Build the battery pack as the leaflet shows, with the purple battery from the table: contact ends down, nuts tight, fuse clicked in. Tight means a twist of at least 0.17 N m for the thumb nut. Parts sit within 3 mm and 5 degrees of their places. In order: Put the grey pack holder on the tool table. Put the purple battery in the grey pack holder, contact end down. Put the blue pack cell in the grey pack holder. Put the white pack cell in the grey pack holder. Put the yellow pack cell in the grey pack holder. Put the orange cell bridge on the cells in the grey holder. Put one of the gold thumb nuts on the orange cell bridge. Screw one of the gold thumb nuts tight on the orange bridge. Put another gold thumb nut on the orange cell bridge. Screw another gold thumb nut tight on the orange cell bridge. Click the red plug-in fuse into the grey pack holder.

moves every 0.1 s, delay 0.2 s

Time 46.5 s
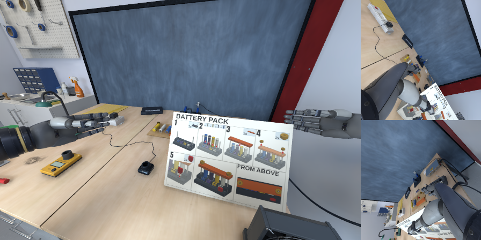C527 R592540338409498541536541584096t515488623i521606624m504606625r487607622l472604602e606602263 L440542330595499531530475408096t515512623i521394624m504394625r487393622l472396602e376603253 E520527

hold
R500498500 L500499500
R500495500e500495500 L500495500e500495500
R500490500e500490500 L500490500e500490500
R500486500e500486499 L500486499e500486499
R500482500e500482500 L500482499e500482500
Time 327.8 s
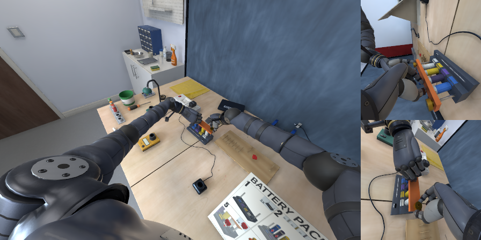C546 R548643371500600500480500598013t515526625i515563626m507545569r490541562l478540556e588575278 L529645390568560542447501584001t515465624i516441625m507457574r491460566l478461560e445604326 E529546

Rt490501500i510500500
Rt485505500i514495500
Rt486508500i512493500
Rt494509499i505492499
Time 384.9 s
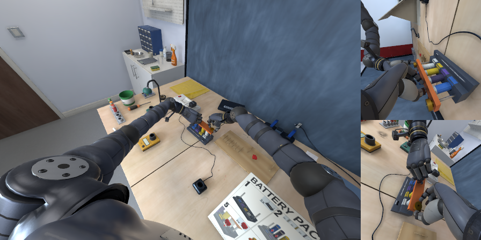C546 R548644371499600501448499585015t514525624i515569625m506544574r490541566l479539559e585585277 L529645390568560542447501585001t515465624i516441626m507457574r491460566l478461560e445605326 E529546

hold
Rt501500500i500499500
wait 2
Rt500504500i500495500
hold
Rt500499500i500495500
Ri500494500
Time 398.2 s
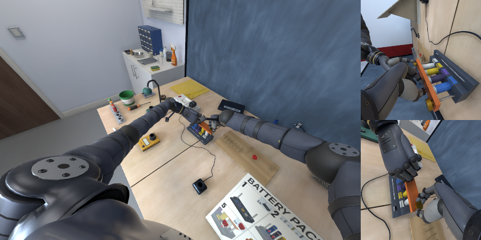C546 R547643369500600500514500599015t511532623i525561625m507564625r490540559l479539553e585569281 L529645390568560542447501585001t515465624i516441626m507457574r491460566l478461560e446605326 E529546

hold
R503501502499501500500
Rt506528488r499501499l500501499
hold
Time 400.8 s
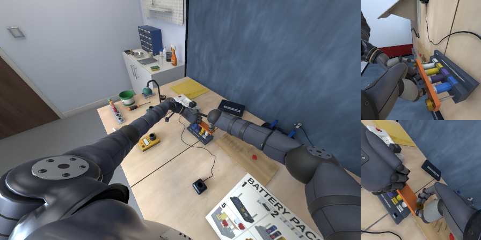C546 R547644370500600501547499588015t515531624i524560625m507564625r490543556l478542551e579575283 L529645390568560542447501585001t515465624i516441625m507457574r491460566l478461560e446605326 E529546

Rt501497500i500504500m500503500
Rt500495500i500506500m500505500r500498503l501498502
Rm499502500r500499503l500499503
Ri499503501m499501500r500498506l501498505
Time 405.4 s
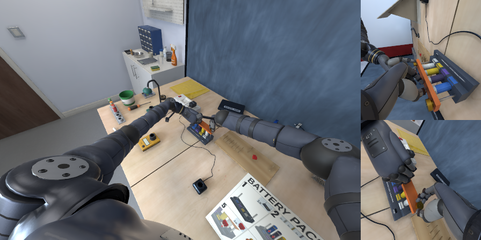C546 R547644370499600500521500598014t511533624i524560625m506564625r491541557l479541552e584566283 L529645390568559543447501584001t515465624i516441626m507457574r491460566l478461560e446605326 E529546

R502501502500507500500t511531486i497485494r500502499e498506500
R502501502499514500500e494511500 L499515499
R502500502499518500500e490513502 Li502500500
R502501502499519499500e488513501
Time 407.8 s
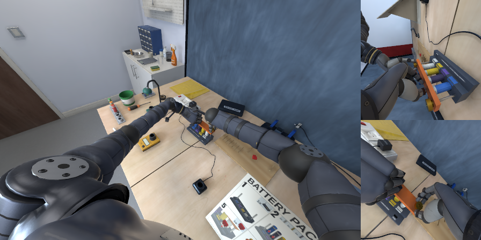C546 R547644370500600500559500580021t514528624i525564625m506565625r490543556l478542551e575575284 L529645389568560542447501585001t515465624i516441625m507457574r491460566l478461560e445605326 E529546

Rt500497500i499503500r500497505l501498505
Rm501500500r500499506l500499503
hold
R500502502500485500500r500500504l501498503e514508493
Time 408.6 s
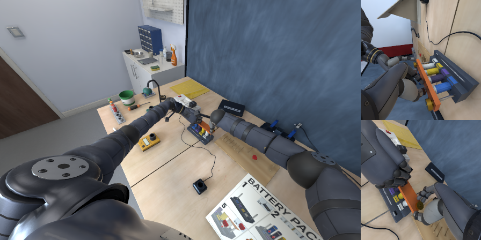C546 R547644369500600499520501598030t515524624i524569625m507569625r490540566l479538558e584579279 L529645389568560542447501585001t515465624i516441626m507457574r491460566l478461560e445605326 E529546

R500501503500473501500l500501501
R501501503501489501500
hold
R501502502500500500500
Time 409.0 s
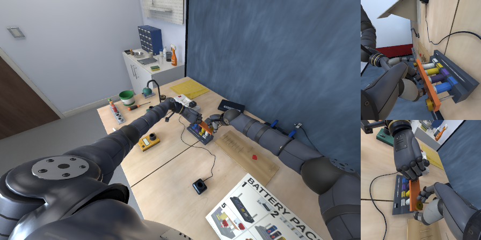C546 R547643370500600500480500598030t515524624i524569625m507569625r490540566l479539560e589579277 L529645389568560542447501584001t515465624i516441626m507457574r491460566l478461560e445605326 E529546

hold
hold
Re501492502
R500501501e501483505
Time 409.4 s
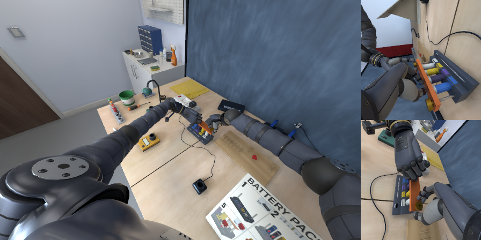C546 R547644370500600500480500598030t515524624i524569625m507569625r490540566l479539560e589579277 L529645389568560542447501584001t515465624i516441626m507457574r491460566l478461560e445605326 E529546

Re500479506
Re498479507
Re498480505
Re496480506
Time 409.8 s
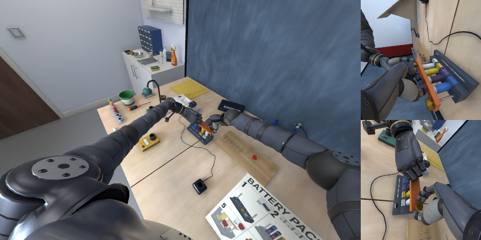C546 R547644370500600500480500598030t515524624i524569625m507569625r490540566l479539560e589571279 L529646390568560542447501584001t515465624i516441626m507457574r491460566l478461560e445605326 E529546

R501501502
hold
Li502499500
hold
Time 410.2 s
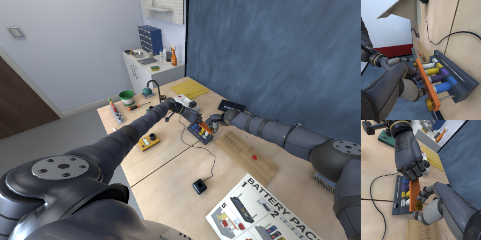C546 R547643370500600500480500598030t515524624i524569625m507569625r490540566l479539560e588566281 L529646390568560542447501584001t515465624i516441626m507457574r491460566l478461560e445605326 E529546

hold
Rt500501500i499499500
Rt500505500i499495500m500495500
Ri500495500
Rt500505500i500495500m500495500
Rt500504500i500495500m500495500
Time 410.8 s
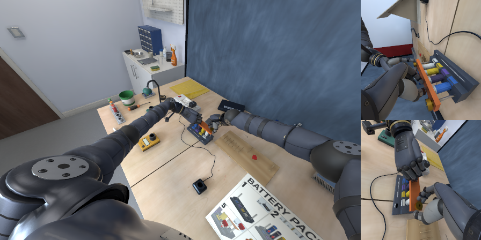C546 R547644370500600500480500598023t515527624i524565625m507565625r490540566l479539560e588566281 L529646390568560542446501584001t515465624i516441625m507457574r491460566l478461560e445605326 E529546

Rt500504500i500495500m499500500
Rt500506498i499497499m500497499l500500499
Rt502518494i498492497m499491496r500500497l500500497
Rt503527489i498487495m499487494e499496501 Li501500501
R500502502500505500500t502521492i499489496m500490495r500500497l501500497
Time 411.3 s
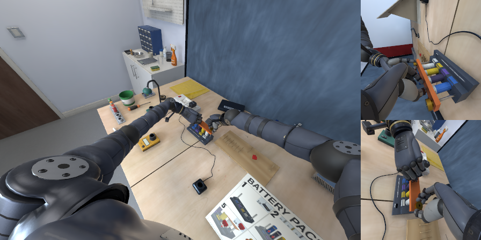C546 R547644370500600500480500598017t515531624i523563625m506563625r490540565l479539559e588566281 L529646390568560542446501584001t515465624i516441625m507457574r491460566l478461560e445605326 E529546

R500501502500513500500t502521492i498488496m500489496r500500497l501501498
R500501502499517500500t503522492r500500497l501501498
R500502502499518500500r500500497l500500498
R501501502500519499500t506526490i498487495m499486494r500500497l500500498e493505503 Li502500500
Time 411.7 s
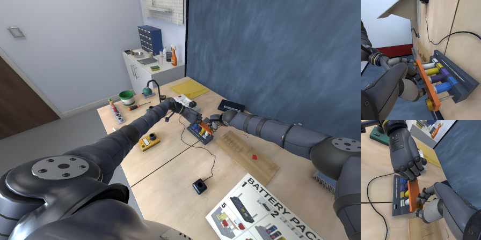C546 R547644369500600500495500600015t512532624i524561625m506563625r490540561l479540555e586564282 L529645389568560542447501584001t515465624i516441626m507457574r491460566l478461560e445605326 E529546

R502501502500519499500t508529488i497486495m499485493l500500498e495509500
R502501502500519500500t510530488i497485495m500484493r500501497l500501498e493513502
R501501502500519500500l500501498e492513501
R501501502500519500500t512530487i497486494e490514501
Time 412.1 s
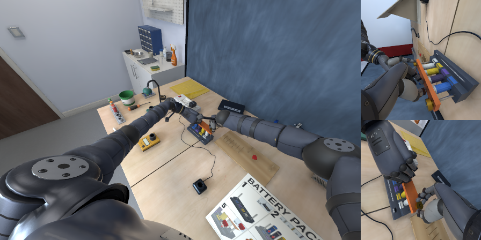C546 R547644370500600500523500597014t509532623i524561625m506562625r490540558l479540553e583567282 L529645389568560542447501584001t515465624i516441626m507457574r491460566l478461560e445605326 E529546

R501502502499519500500t513530487r499501499l500501499e487513502
R501501501499519500500e486514502
R501501501499519500500t516530487m497484492r499502499
R501502501500514500500e488510502
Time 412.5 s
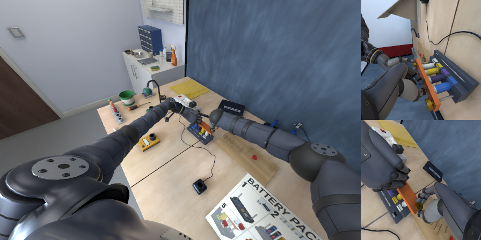C546 R547644370500600500549500587014t509532623i524560625m508563625r490541556l478542551e579573283 L529645389568560542447501584001t515465624i516441626m507457574r491460566l478461560e445605326 E529546

hold
hold
Rt513530487i497483494m501486494
Rt512529488i497484494m501487494
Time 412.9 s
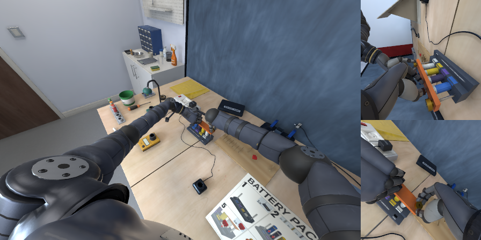C546 R547644369500600500559500581014t513532624i524562625m505561624r490543556l478542551e576576283 L529645389568560542447501584001t515465624i516441625m507457574r491460566l478461560e445605326 E529546

R500501502499501500500t506514496i498492498m500494498
Rt499500500i499500500m499500500
Rt499499500i500502500m499501500
R500502502t500498500i500503500m499502500
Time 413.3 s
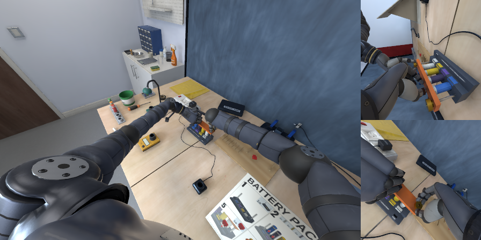C546 R547643369500600500559500581016t512531624i524563625m506562625r490543556l478542551e575576283 L529645389568560542447501585001t515465624i516441625m507457574r491460566l478461560e445605326 E529546

R500502502500500500500t501497499i500504499m499503499
Rt502494500i500505500m500506500r500499502l500499502
Rt502495500m501504500r500499504l501498503
Rt502497501m501503501r501497505l501498506
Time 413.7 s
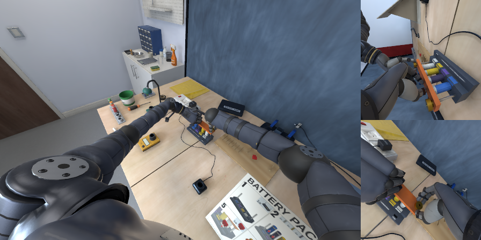C546 R547643370500600500559500581027t513526624i524568625m505567625r490542557l478541552e575576284 L529645389568560542447501584001t515465624i516441625m507457574r491460566l478461560e445605326 E529546

R500502501499486500500r500499506l500500504e513508493
R500502502499463500500i499500500m501501500l500500503e530516483
R503502502500453501500r500501503l500500502
R503501502501455501500r500500502 L499514499
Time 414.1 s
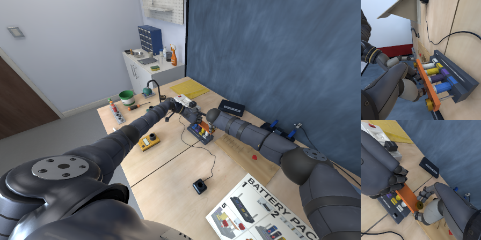C546 R547644369500600499537501593030t514524624i524569625m506569625r490540563l478540557e581579280 L529645389568560542447501584001t515465624i516441626m507457574r491460566l478461560e446605326 E529546

R501501502500460501500r500500502l500500501
R500501502500473500500
Rl500499501
R501501502500498501500
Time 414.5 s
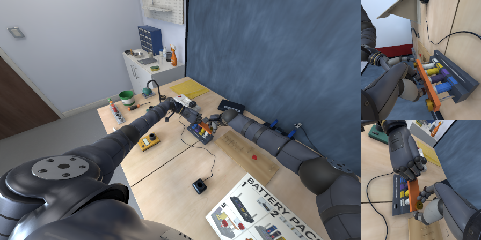C546 R547644370501600499482501598030t514524625i523569625m506569625r490541566l478540559e588580277 L529645389568560542447501585001t515465624i516441625m507457574r491460566l478461560e445605326 E529546

hold
Rl501500500
hold
R500502502e501491502
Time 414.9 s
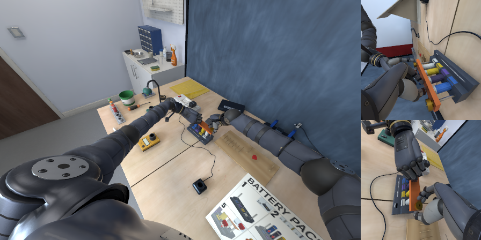C546 R547643370500600500480500598030t514524625i523569625m506569625r490541566l479539559e589580277 L529645390568560542447501585001t515465624i516441625m507457574r491460566l478461560e445605326 E529546

Re501483505
Re500479506
Re499479506
Re498479506
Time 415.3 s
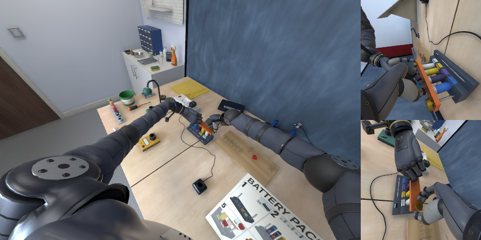C546 R547644370500600500480500598030t514524625i523569625m506569625r490541566l479539559e589574278 L529645390568560542447501585001t515465624i516441625m507457574r491460566l478461560e445605326 E529546

Re497481505
Re497484503
hold
hold
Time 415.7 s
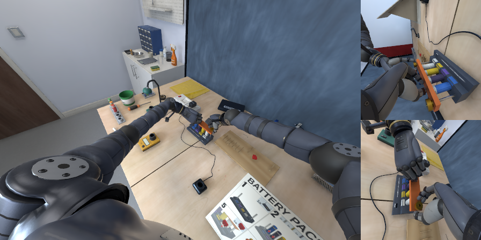C546 R547644370500600500480500598030t514524625i523569625m506569625r490541566l479539559e588566281 L529646389568560542447501585001t515465624i516441625m507457574r491460566l478461560e445605326 E529546

Rt501502500
Rt501506500i500495500m500495500
hold
Rt500505500i500495500m500495500
Rt499500500i500495500m500495500
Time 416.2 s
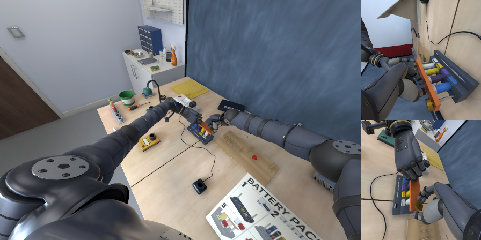C546 R547644370500600500481500598024t515527625i523566625m507567625r490541566l479539559e587566281 L529646389568560542447501585001t515465624i516441625m507457574r491460566l478461560e445605326 E529546

Ri500495500m500495500
Rt500508498i500497499m500498499
Rt502521493i499493497m499493496r500500498l500500498
Rt504532488i498488495m499488494r500500497
R501501501500505500500t504533486i498486494m499486493r500500497l501500497
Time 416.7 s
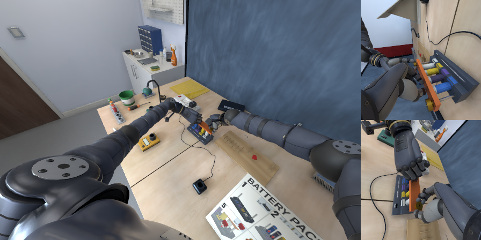C546 R547644370500600500481500598018t515529625i524562625m507563625r490541566l479539559e588566281 L529646389568560542447501585001t515465624i516441625m507457574r491460566l478461560e445605326 E529546

R501501502500512500500t504531487i498485495r500500497
R500501502500517500500r500500497l501501498
R501501502500518499500m499485493r500500497l500500498
R501501502500518499500t503522492i497490497m500488496r500500497l500500498
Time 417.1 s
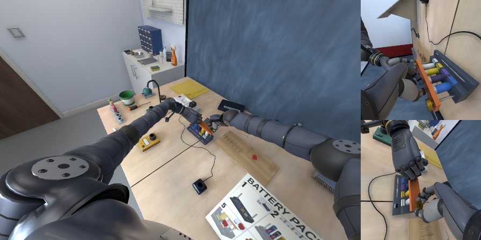C546 R547644369500600500492500600015t515532624i525561625m506563625r490540562l479539556e587565281 L529646389568560542447501585001t515465624i516441625m507457574r491460566l478461560e445605326 E529546

R502501502500519500500t505523492m500488495l500500498e492505504
R502501502500519500500t506526490i497490496m500486494r500501497l500501498e493511502
R503501502499519500500t508529488i498488495m499483492l500501498e492514501 Li502500501
R503501502499519500500t510530487i498488495e491514500
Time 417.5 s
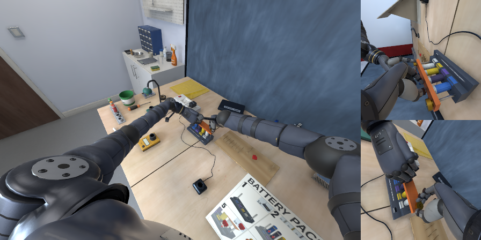C546 R547643369500600501522499597015t511532624i524560625m507564626r490541558l479540553e583566282 L529645389568560542447501584001t515465624i516441626m507457574r491460566l478461560e446605326 E529546

R503501501500519500500m498482491r500501499l500501499e490514501
R503501501500520500500t511530487e487514502 Li502501500
R503501501499520500500e484513503
R503501501499514499500t512530487r499501499
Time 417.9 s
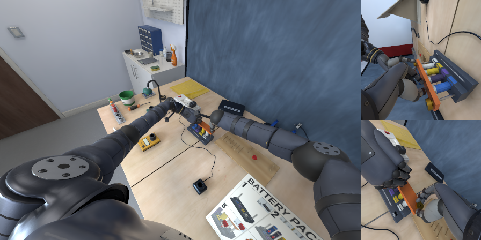C546 R547644370500600501548500588014t511532624i524559624m509565625r490542557l478541551e579573283 L529646389568560542447501585001t515465624i516441626m507457574r491460566l478461560e446605326 E529546

R503501501499507499500
hold
Li502501499
R501501501500500500500t513530487m497481491
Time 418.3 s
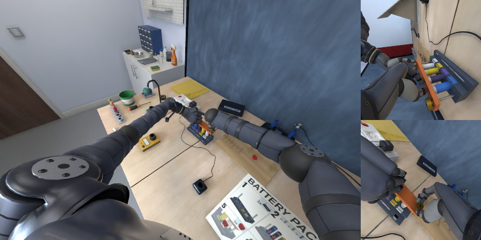C546 R547644370500600500559500581014t511532624i524559624m509565625r490543556l478541551e575575284 L529646389568560542447501585001t515465624i516441626m507457574r491460566l478461560e446605326 E529546

hold
hold
Li502501500
hold
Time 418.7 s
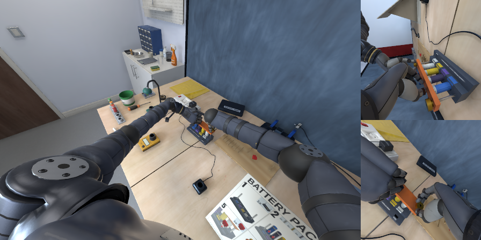C546 R547644370500600501558499581014t513532624i524559624m509565625r490543556l478541551e575575284 L529646389568560542447501585001t515465624i516441625m507457574r491460566l478461560e445605326 E529546

R500501501500500500500
Lt501500501
Rt511530486m497480490 Li502502501
R501501502
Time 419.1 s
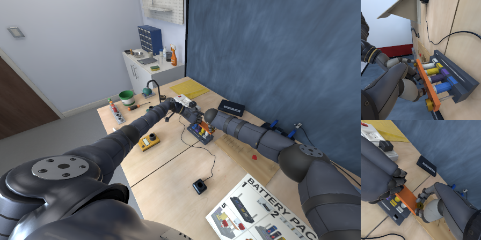C546 R546644370501600501558499581014t514532624i524559624m508565625r490543556l478541551e575575284 L529646389568560542447501585001t515465624i516441625m507457574r491460566l478461560e445605326 E529546

R500501502500500500500 Lt501500500
Li502501500
hold
hold
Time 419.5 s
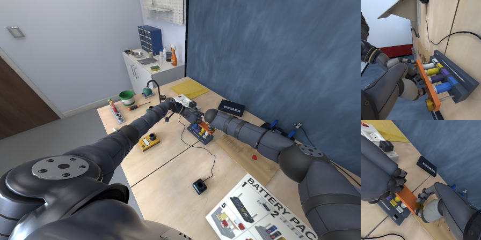C546 R546644370501600501558498582014t517533624i524559624m508564625r490543556l478541551e575575284 L529646389568560542447501585001t515465625i516442626m507457574r491460566l478461560e445605326 E529546

Rt507523491i498491497m498485493 Li502500500
Rt502508498i499497499m499495498
Rt500499500i500501500m500501500
Rt500498500i500502500m500502500 Lt502500499i502500499
Rt501497500i500503500m500503500
Rt501496500i500504500m500503500
R501502501t500494500i500506500m500504500r500500503l500499502
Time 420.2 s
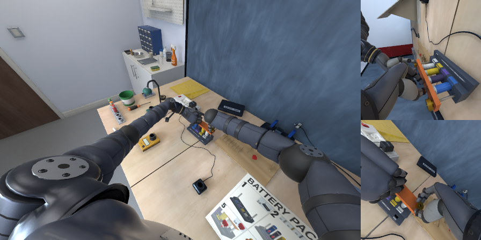C546 R546644370501600501558498582019t516530624i524562625m508567625r490543556l478541551e575575284 L529646389568560542447501585001t515465624i516441625m507457574r491460566l478461560e445605326 E529546

Rt499496500m499501500r500499504l501498505
Ri500503501r500498507l500499504 Li502501501
Ri500502501m499499500r500499504
R500502502499497500500t499499500r500501503l500500502 Lt502499501
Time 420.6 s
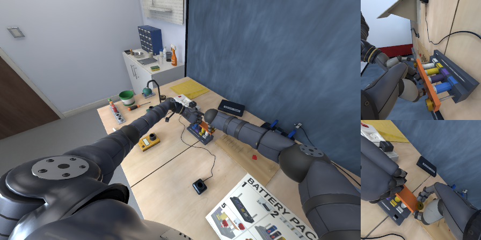C546 R546644370501600501558498581029t516525624i524568625m507570625r490542560l478540555e575575284 L529646390568560542447501585002t515466624i516441625m507457574r491460566l478461560e445605326 E529546

R502502502498478501500r500500502e519511491
R504502501498458501500r500499503e535516482
R506502501500454500500l501500502
R503501501500457500500
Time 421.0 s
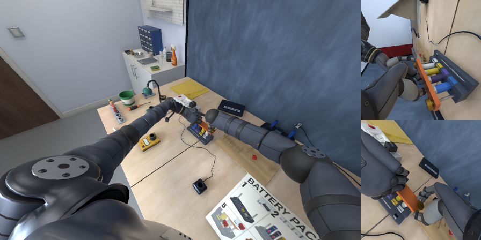C546 R547644370500600499539501592030t515524624i524569626m507569625r490541564l478540557e583578280 L529646389568559542447501584001t515464624i516440626m507457574r491460566l478461560e446605326 E529546

R500501502500464501500 Lt502500500
R500500503501479501500l500499501
Lt502501500
hold
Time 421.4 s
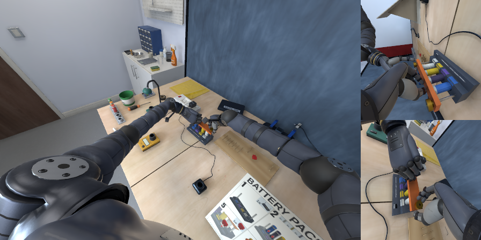C546 R547644369501600500481500598030t515524624i524569626m507569625r490540566l479539559e589579277 L529646389568560542447501585001t515465625i516441626m507457574r491460566l478461560e446605326 E529546

R500502502
Re500495502 Li501500500
Re500487505
Re500482506
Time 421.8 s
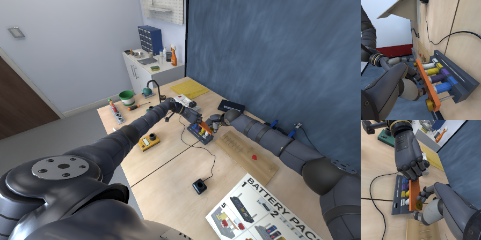C546 R547644369500600500480500598030t515524624i524569626m507569625r490540566l478539559e589578277 L529646389568560542447501585001t515465624i516442625m507457574r491460566l478461560e445605326 E529546

Re499480506
Re497479507
Re497480505 L498515500
Re496482505
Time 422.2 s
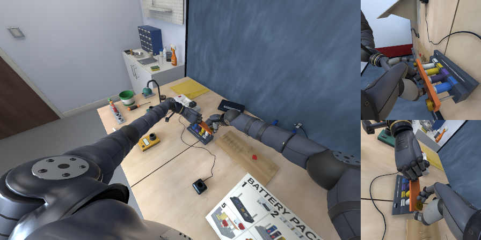C546 R547644370500600500480500598030t515524624i524569626m507569625r490540566l478539559e589570279 L529646389568560542447501585001t515465624i516441625m507457574r491460566l478461560e445605326 E529546

hold
Lt502501500
hold
hold
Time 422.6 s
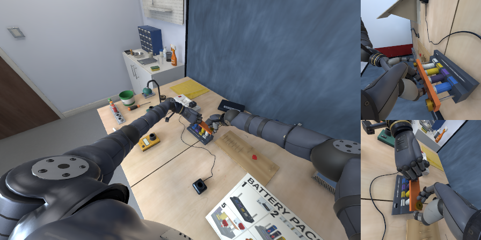C546 R547643370500600500480500598030t515524624i524569626m507569625r490540566l478539559e588565281 L529645390568560542447501585001t515465624i516441625m507457574r491460566l478461560e446605326 E529546

Rt500504501i500494500m500495500
hold
Rt500505500i499493500m500494500
Rt500506500i499493500m500494500 Li501500501
Rt500506500i500498500m500499500
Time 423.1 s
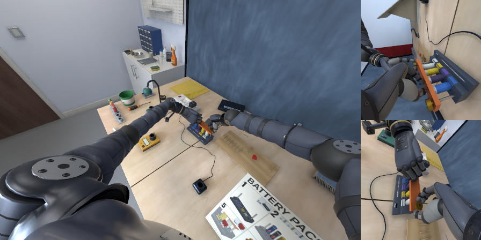C546 R547643370500600500480500598021t515528625i524563626m507565626r490540566l478539559e588565281 L529646390568560542447501585001t515465624i516441625m507457574r491460566l478461560e446605326 E529546

Rt500501499i500497499m499498499
Rt501513496i499492497m499492497r500500499l501501499
Rt502524491i497485495m499486494r500500497l501500497 Lt502501501
Rt503531487i497482493m499483492l501500497
Rr500500497l501500497 Li501500500
R501502502499504500500t503531486i497482493r500500497l501501498
